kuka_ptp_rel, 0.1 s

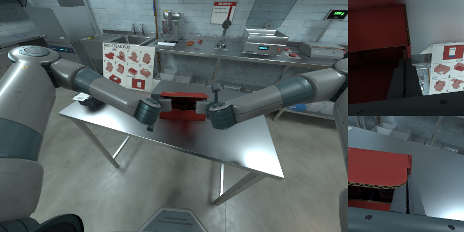R joints 102 32 -112 137 -153 92 114, 630 -122 106, 87 0 -48, 0 -100 -2, 2. L joints 102 30 -112 136 28 -94 115, 631 111 110, 88 0 -48, -2 100 -2, 2. Torso joints 660. Base. Head 4 45. Camera 137 6 487, 71 5 -71, 8 -100 0

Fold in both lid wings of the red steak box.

R: PTP_REL {A1 0.00, A2 0.02, A3 0.01, A4 -0.03, A5 0.01, A6 -0.05, A7 -0.03}
R: GRIP(41.7)
L: GRIP(41.7)
